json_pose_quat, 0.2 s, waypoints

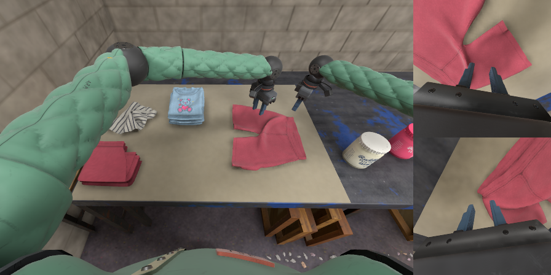R 810 -447 910, -2 10 -99, -79 61 8, 35. L 763 -246 932, -2 0 -100, 85 53 -2, 35. Base. Head 0 52. Camera 141 -7 1520, 61 0 -79, 0 -100 0
{"right": {"position": [0.810, -0.447, 0.910], "rotation": [0.013, -0.441, 0.896, 0.051], "gripper": 0.035}, "left": {"position": [0.763, -0.246, 0.932], "rotation": [0.008, -0.486, -0.874, 0.006], "gripper": 0.035}, "base": [0.000, 0.000, 0.000], "head": [-0.001, 0.899]}

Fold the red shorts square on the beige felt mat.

{"right": {"position": [0.811, -0.446, 0.907], "rotation": [0.005, -0.488, 0.872, 0.041], "gripper": 0.038}, "left": {"position": [0.789, -0.228, 0.926], "rotation": [0.007, -0.535, -0.845, 0.010], "gripper": 0.038}}
